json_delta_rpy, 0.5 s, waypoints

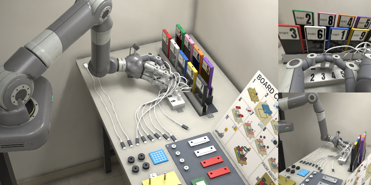R 601 446 74, 98 14 -17, 14 -99 2, 0, tips 0 -11 158, 30 124 158, 0 6 161, -30 124 158. Base. Camera 361 -1024 1251, 7 74 -67, 100 -9 1

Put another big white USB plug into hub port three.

{"arm": {"position": {"x": -10.9, "y": -4.2, "z": -22.9}, "rotation": {"roll": -0.2, "pitch": 0.4, "yaw": 0.2}, "thumb": {"thumb_x": 0.0, "thumb_y": 19.4, "thumb_z": -14.6}, "index": {"index_x": 0.0, "index_y": 1.8, "index_z": -1.1}, "middle": {"middle_x": 0.0, "middle_y": -31.6, "middle_z": -26.1}, "ring": {"ring_x": 0.0, "ring_y": 3.7, "ring_z": -3.9}}, "base": {"forward": -0.2, "left": 0.0, "turn_left": 0.0}}
